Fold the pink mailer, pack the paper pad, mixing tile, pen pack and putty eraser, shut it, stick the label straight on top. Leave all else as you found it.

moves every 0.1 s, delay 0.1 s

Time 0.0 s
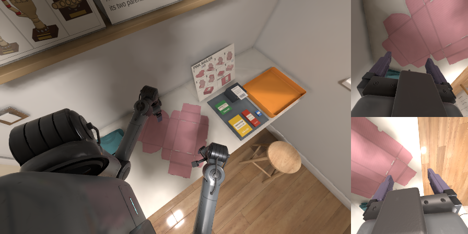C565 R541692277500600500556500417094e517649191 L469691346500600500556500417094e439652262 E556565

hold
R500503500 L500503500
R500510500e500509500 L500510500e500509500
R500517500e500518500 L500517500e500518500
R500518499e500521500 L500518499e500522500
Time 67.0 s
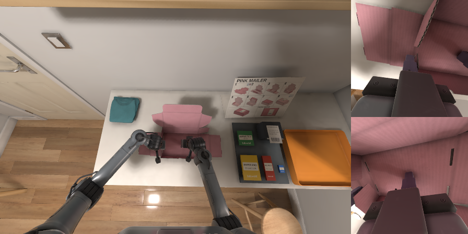C569 R514731293475595517597526500000e547649200 L471723286500600505600500497000e415645229 E500569

L499468499
L511468504502501499500e546516475
L506481499500500500500e567519453
L499492488497499502500e563511458
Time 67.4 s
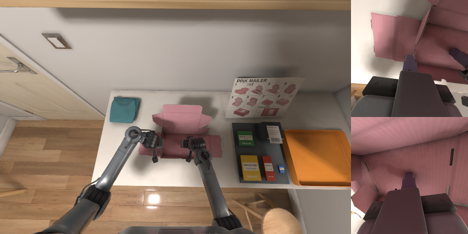C569 R514731293475595517597526499000e547649200 L472711287502600506600499497000e433650217 E500569

L499491490e547502475
L502488495499500501500e538499485
L506489493498500501500e533497487
L512494487497500501500e523497487
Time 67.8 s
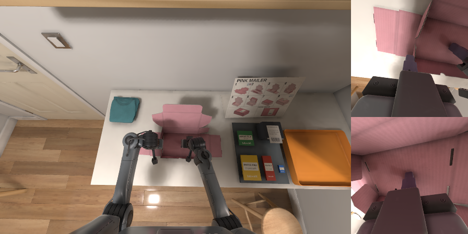C569 R514731293474595517597526499000e547649200 L473707284500600503600500497000e451650209 E500569

L516499484496500501500e513498488
L511500489
hold
hold
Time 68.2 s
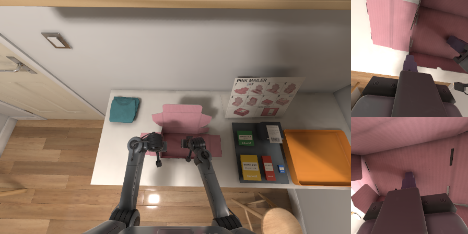C569 R514731293474595517597526499000e547649200 L477706280499600500600501497000e454650205 E500569

hold
L502506499
L502513499
L500516501e469503509
L500516503e469502510
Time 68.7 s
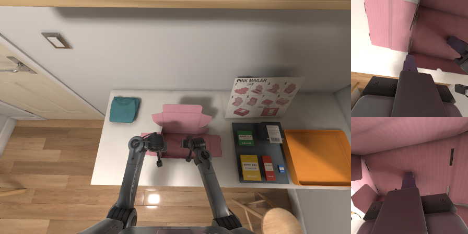C569 R514731293474595517597526499000e547649200 L477710280499600500600501497000e446651208 E500569

L500514507500500499500e477501512
L500510510e486500513
L501509510e490499515
L501506510
